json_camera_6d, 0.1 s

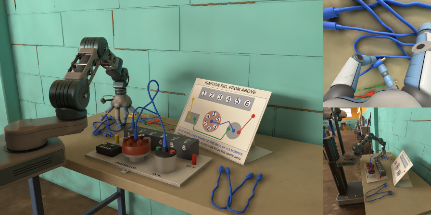R -206 83 1659, 2 97 26, 32 -25 91, 14, tips 0 -16 157, 123 0 138, 0 17 158, -124 0 138. Base. Camera 529, -2 -96 -27
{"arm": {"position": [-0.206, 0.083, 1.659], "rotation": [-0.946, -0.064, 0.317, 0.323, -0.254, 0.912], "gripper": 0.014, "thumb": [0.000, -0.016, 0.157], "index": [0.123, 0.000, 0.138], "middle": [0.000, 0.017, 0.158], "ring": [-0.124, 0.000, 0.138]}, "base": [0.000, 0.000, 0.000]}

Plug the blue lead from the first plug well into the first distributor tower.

{"arm": {"position": [-0.206, 0.083, 1.659], "rotation": [-0.946, -0.063, 0.319, 0.325, -0.259, 0.910], "gripper": 0.000, "thumb": [0.000, -0.006, 0.152], "index": [0.117, 0.000, 0.144], "middle": [0.000, 0.003, 0.150], "ring": [-0.117, 0.000, 0.144]}, "base": [0.000, 0.000, 0.000]}
